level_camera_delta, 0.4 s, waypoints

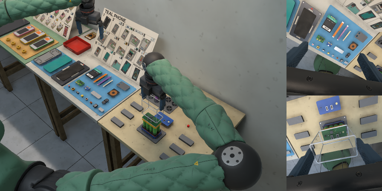R 41 874 831, 0 100 0, 74 0 -67, 89. L -262 786 1216, 0 100 0, 93 0 -37, 110. Camera 1882, 0 71 70, 100 0 0

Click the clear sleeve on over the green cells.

R498537498499500501493 L501501501500500500500
